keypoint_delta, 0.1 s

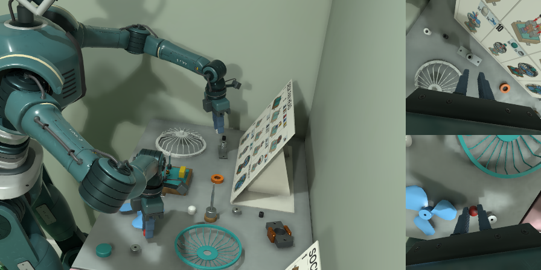R -78 852 1067, 0 100 -1, 34 -1 -94, 19. L 115 770 1536, 16 98 7, 38 0 -93, 22. Base. Camera 882, 4 46 89, 100 -8 0

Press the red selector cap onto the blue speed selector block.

R498475535507500483494500518 L500500500 B500500500
